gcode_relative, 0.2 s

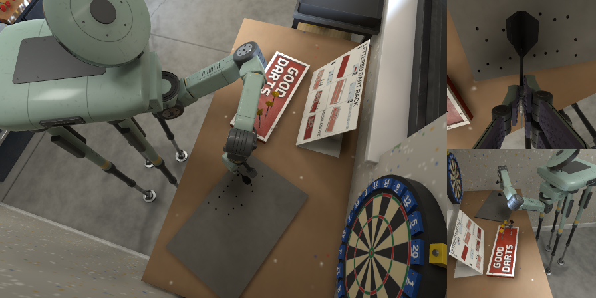R 452 -301 209, -5 6 -100, -83 -55 0, 5. Base. Camera 406 -584 1096, 2 37 -93, 99 -11 -3

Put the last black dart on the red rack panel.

G91 G1 X20.3 Y45.7 Z26.1 A0.1 B0.0 C-2.3 S0.0
